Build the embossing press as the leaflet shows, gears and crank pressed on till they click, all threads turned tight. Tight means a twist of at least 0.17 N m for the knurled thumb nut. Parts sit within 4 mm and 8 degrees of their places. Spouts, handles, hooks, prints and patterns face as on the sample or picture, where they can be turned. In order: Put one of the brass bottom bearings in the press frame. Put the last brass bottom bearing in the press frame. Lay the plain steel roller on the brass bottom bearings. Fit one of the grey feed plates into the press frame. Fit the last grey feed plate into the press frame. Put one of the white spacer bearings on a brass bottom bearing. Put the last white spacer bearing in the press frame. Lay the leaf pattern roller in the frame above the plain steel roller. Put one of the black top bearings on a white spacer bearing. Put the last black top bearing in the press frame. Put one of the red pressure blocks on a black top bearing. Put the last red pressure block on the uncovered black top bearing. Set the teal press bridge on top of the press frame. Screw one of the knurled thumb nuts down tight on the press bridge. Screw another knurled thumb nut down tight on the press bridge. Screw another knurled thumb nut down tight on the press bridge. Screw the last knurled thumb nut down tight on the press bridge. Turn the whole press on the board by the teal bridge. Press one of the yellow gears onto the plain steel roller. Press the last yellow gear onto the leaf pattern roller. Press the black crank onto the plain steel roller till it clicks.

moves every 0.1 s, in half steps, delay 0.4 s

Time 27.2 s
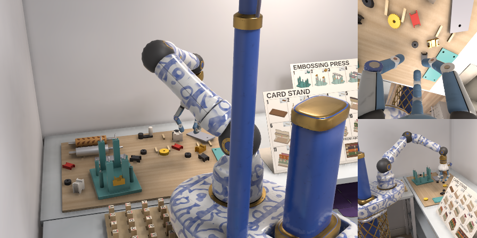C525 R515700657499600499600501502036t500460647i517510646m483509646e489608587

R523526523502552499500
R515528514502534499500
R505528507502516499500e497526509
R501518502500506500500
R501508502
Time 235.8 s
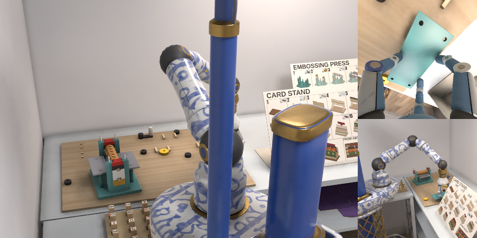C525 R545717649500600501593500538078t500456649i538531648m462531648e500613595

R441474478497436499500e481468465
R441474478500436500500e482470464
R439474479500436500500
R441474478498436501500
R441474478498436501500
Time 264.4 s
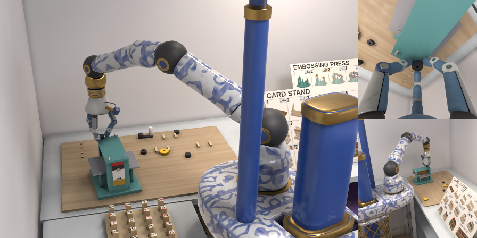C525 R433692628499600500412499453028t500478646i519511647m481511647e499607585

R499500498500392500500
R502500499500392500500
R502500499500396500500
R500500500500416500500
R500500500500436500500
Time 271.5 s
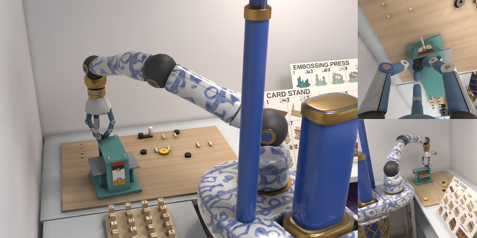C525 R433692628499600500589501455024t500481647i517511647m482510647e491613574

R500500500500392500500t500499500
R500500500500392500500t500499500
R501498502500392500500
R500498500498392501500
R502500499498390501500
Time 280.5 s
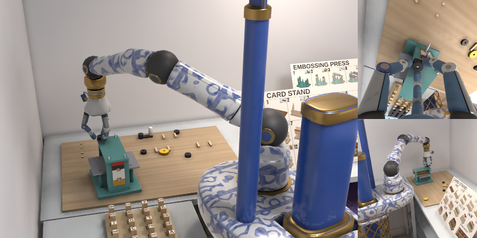C525 R433692628499600500596501529026t500479646i518511646m481511646e492612576

R500500500498392501500
R500500500498392501500
R500500500500392500500
R502498499500392500500
R501498502500392500500e507496510
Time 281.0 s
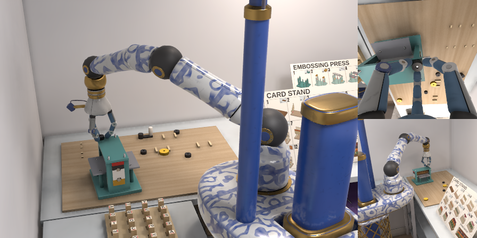C525 R433692628499600500524500597028t500478646i519511646m481511646e495609579

R501500502500392500500
R500500500500392500500t500499500
R502500499500390500500
R502500499500390500500
R500500500500392500500
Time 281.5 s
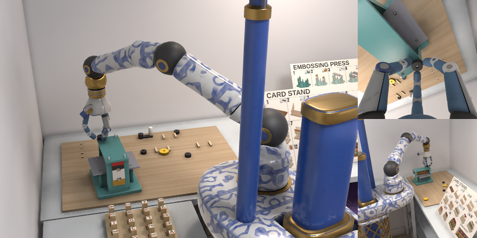C525 R433692628499600500429499570029t500478646i519511646m480511647e498607583

R498498501500392500500
R500498500500392500500
R500500500500390500500
R500500500500390500500
R501500502500392500500
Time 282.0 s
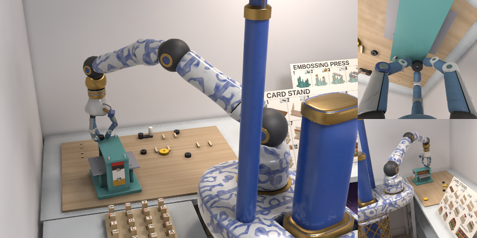C525 R433692628499600500403499475029t500477646i519511646m480511647e501607588

R502500499500392500500
R502500499500392500500
R500500500500392500500
R500500500500392500500
R500500500500390500500
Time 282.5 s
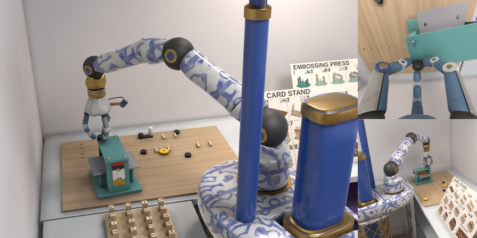C525 R433692628499600499473499404029t500477646i519511646m480511647e503607593

R500498500500390500500
R500498500500406500500
R502502499500434500500e517514532
R502504496498454501500e528534558
R502502499498462501500e532556570
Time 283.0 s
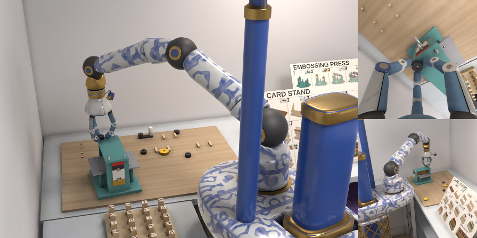C525 R433692628499600499569500428029t500477646i519511646m480511647e506609598

R499496503500470500500e527570564
R498494504501486502500m500501500
hold
Re499508503
R499500498
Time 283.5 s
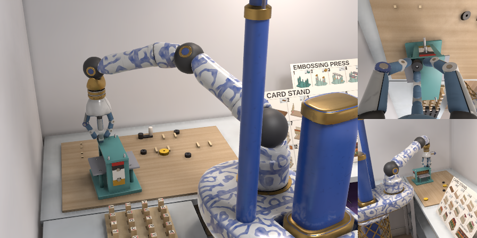C525 R433693627500600499597500475029t500477646i519511646m481511646e512616609

hold
Rt500503500i498498500m503498500
R502500499500502500500t500504500i497498500m504498500
R500500500500506500500m504498500
R500500500500510500500t500504500i496498500m504498500
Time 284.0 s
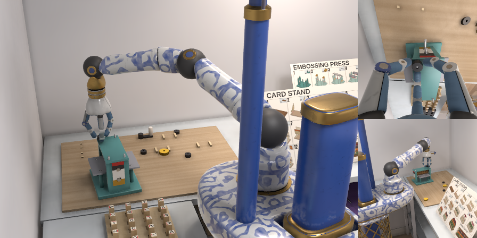C525 R433692628499600499598501478029t500477646i519511646m481511646e514622614

R500500500500520500500t500504500m500499500
R500500500500542500500t500499500i499500500m501499499
R500500500500566500500t500504498i494497497m507495496
R500500500500592500500t500509496i489494494m513491493
R500500500500608500500t500510495i487493493m513491493
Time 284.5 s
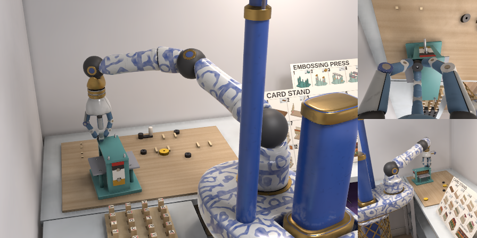C525 R433692628499600499596501472022t500481647i517509646m484510647e514622614

R500498500500614500500t500510495i486493493m514491493
R500498500500616500500t500511495i484492492m515490492e498490494
R500498500500616500500
R500498500500616500500t500511495
R500498500500616500500
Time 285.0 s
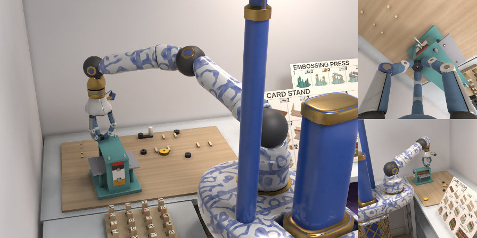C525 R433692628499600499548500412020t500483646i516508646m485510646e513619612

R500500500500616500500
R500498500500616500500
R500498500500616500500e496492491
R500500500500614500500
R500500500500614500500
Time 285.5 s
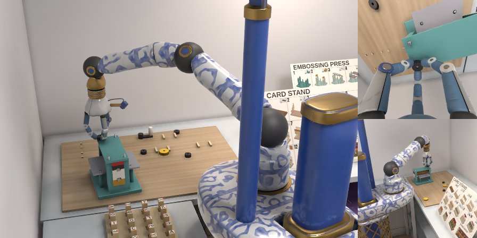C525 R433692628499600499444499417019t500482646i516508646m486509646e512616609

R500498500500616500500
R500498500500616500500
R500498500500616500500
R500500500500616500500i484494492m514490492
R500500500500616500500
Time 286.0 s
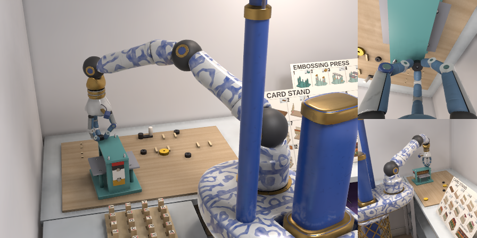C525 R433692628499600500401499512019t500482646i516508646m485509646e510613606

R500498500500616500500e496492488
R500498500500614500500
R500500500500614500500
R500500500501616502500
R500500500500616500500
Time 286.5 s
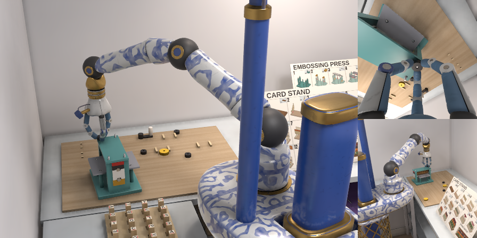C525 R433692628499600499466501594019t500482646i515509646m485509646e507610601

R500498500500616500500
R500500500500616500500
R502500499500616500500t500512494i486492492m516491491
R500500500500610500500e493498486
R500498500502596499500
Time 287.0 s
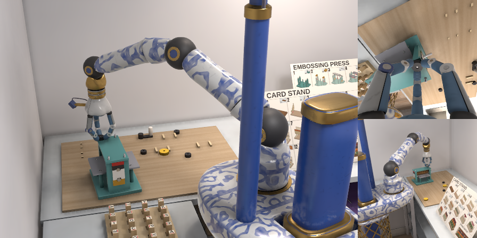C525 R433693628499600499568501573019t500482646i514509646m484509646e505608596

R500498500502584499500
R502502499500576500500e475500461
R502502499499562498500e459512434
R502502499499550498500e447528420
R501502502500544500500e446544418
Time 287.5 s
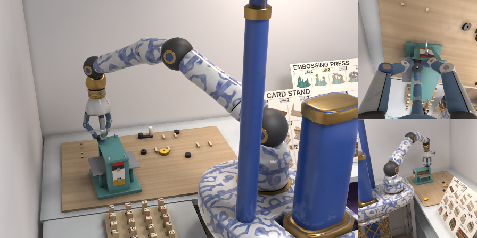C525 R433693628499600500598501481019t500483646i515508646m485509646e503607592

R500498500503528501500e463536443
R497498499503510501500
hold
hold
R500498500500494500500t500510496i487493493m512491493
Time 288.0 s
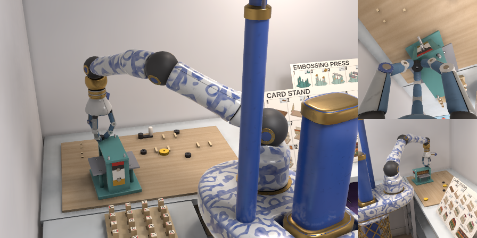C525 R433693628499600499576501435019t500482646i515508646m485509646e492612575

R500498500500486500500t500504498i494497497m505496497
R500500500500464500500t500499500i501500500m500501500
R500500500500438500500t500499500i501500500m499501500
R500500500500412500500t500498500i501500500m499501500
R501500502502394499500t500498500i501500500m499501500
